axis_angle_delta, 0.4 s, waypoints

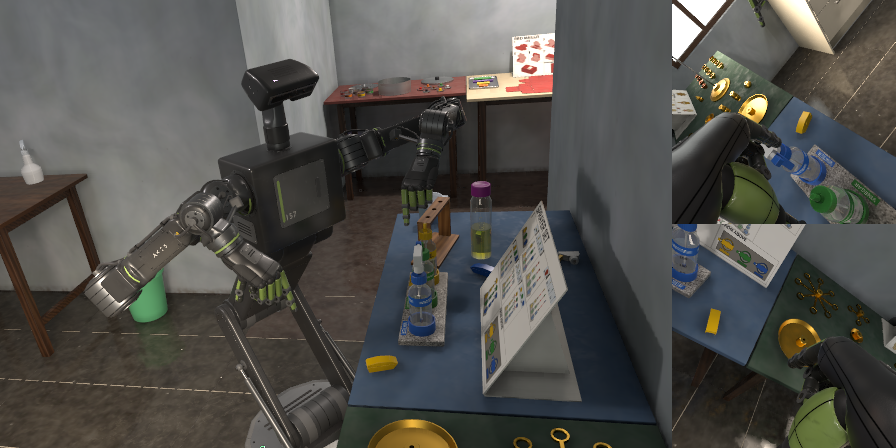R 366 -310 1060, -11 -1 -99, 85 52 -10, 72, tips 15 -12 123, 15 105 124, 6 44 74, -10 40 66, -22 39 59. L 346 157 1080, 0 0 -100, -30 95 0, 64, tips 15 7 125, 15 -100 125, 6 -44 74, -10 -40 66, -22 -39 59. Base. Camera 1220 -772 1642, -72 56 -41, 65 75 -11

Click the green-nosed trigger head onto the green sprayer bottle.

right position: -2.7 -0.3 -11.5; rotation: -0.02 0.75 0.67 19.8; gripper: 7.2; thumb: 0.0 0.0 0.0; index: 0.0 0.0 0.0; middle: 0.0 0.0 0.0; ring: 0.0 0.0 0.0; little: 0.0 0.0 -0.1
left position: 0.0 0.0 0.0; gripper: 6.3; thumb: 0.0 0.0 0.0; index: 0.0 0.0 0.0; middle: 0.0 0.0 0.0; ring: 0.0 0.0 0.0; little: 0.0 0.0 0.0
base: 0.0 0.0 0.0
